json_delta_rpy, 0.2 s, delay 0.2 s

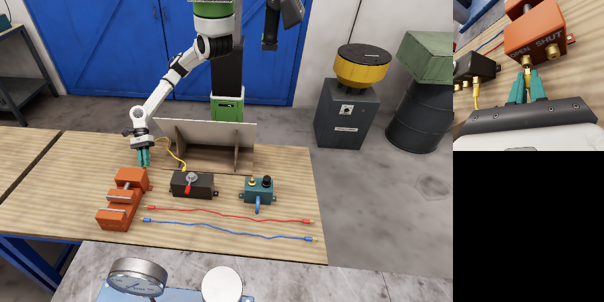R 536 -303 58, 74 23 -63, 0 -94 -34, 14. Base. Camera 1309 155 900, -73 -9 -68, -11 99 -1

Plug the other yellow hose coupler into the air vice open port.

{"arm": {"position": {"x": 9.3, "y": -0.1, "z": 0.0}, "grip": 0.00}, "base": {"forward": -0.4, "left": 0.0, "turn_left": 0.0}}
